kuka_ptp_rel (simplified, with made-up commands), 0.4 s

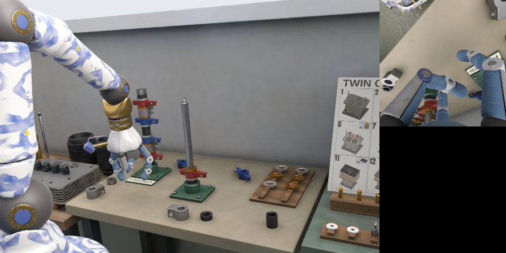R joints 22 1 39 128 -1 47 -19, 379 98 849, 6 2 -100, 80 59 6, 50, tips 0 29 102, 30 17 146, -31 18 147. Torso joints 379. Base. Camera -173 -727 1268, 66 69 -28, 70 -71 -9

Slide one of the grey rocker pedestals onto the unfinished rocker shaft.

PTP_REL {A1 -8.47, A2 -4.42, A3 6.90, A4 5.72, A5 2.30, A6 -8.06, A7 21.66}
GRIP(50.5)
